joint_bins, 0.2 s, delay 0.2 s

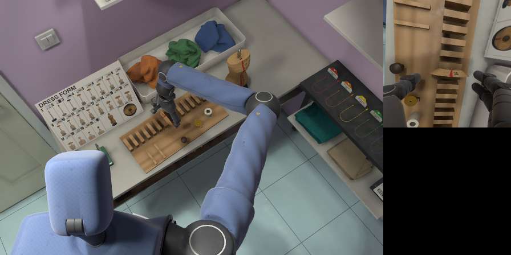R joints 72 16 -95 82 -71 -17 104, 775 69 88, 5 10 -99, 65 75 11, 119, tips 0 -71 177, 15 70 178, -15 70 178. Torso joints 912. Base. Camera -58 -271 1668, 44 12 -89, 16 -99 -5

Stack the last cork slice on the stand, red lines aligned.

128 128 128 128 128 128 128 200 128 128 128 128 128 128 128 128 128 128 128 128 128
